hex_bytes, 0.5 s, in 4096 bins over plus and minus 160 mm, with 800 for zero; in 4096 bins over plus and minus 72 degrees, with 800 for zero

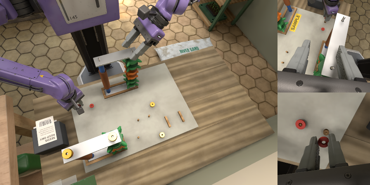R -251 711 236, 0 100 -1, -61 -1 -79, 21. L -5 431 351, -61 72 -33, -48 0 88, 51. Base. Camera 786, 5 91 40, 100 -6 0

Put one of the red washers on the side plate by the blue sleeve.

8AD63C2437FE7FF74FFEC5DD3C294897F7A065774D800800800
